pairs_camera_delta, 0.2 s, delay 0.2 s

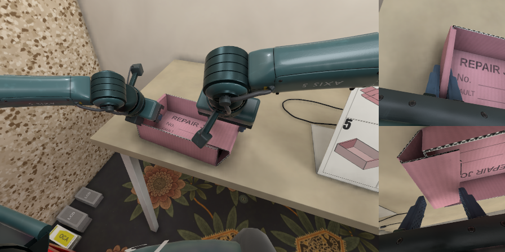R 94 -8 445, 21 30 93, -91 -28 29, 62. L -102 -31 551, 27 18 95, 90 29 -31, 9. Base. Head 17 42. Camera 370, 0 -74 -67

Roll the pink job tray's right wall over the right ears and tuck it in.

R: position x=+8 y=+27 z=+30 rotation rx=+7.3 ry=+3.2 rz=-3.1 grip=-20 | L: position x=+2 y=+7 z=+6 rotation rx=+0.6 ry=+0.8 rz=-0.4 grip=-2 | base forward=+0 left=+0 turn_left=+0.1
